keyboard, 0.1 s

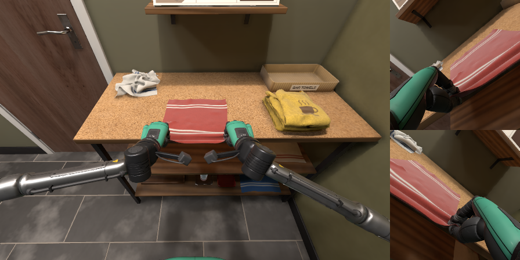R 117 442 364, -1 91 42, -4 -42 91, 0, tips 14 41 124, 22 52 126, 5 50 126, -12 47 121, -28 49 110. L -103 444 362, 2 91 42, -5 42 -90, 0, tips 15 -38 125, 21 -50 126, 4 -53 125, -13 -47 121, -28 -49 109. Base. Head 0 38. Camera 1257, 0 74 68, 100 0 0

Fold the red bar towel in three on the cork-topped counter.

L> r1
